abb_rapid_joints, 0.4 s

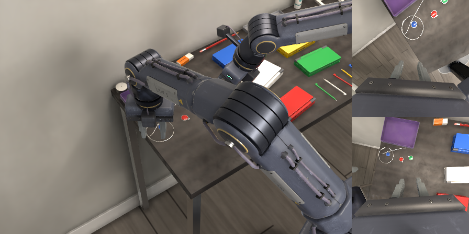R joints -38 50 9 72 -33 56 40, 515 149 151, 31 16 -94, 32 -95 -6, 32. L joints 15 30 3 76 -22 71 -43, 519 374 116, -1 0 -100, -60 -80 1, 38. Torso joints 417. Camera -58 651 940, 55 -33 -77, -54 -84 -3
T_ROB_R: MoveAbsJ [-37.5,49.8,9.2,72.3,-32.9,56.0,39.9], vmax, fine, tool0;
T_ROB_R: g_MoveTo 32.2;
T_ROB_L: MoveAbsJ [15.2,30.5,2.8,75.9,-22.2,70.6,-42.9], vmax, fine, tool0;
T_ROB_L: g_MoveTo 37.9;
Set_torso [416.6];

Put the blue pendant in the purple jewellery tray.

T_ROB_R: MoveAbsJ [-41.0,63.7,7.1,62.7,-40.9,39.6,36.6], vmax, fine, tool0;
T_ROB_L: MoveAbsJ [16.3,41.4,7.0,64.7,-25.8,71.6,-63.8], vmax, fine, tool0;
